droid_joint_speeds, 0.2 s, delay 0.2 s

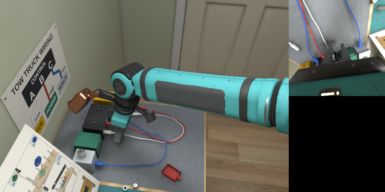R joints 48 9 100 13 65 -26, 559 -491 59, 22 6 -97, 44 88 15, 26. Camera 601 22 780, -17 -67 -73, -97 24 0

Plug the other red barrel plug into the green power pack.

[0.27, 0.05, -0.07, -0.15, -0.05, -0.05, 0.77]
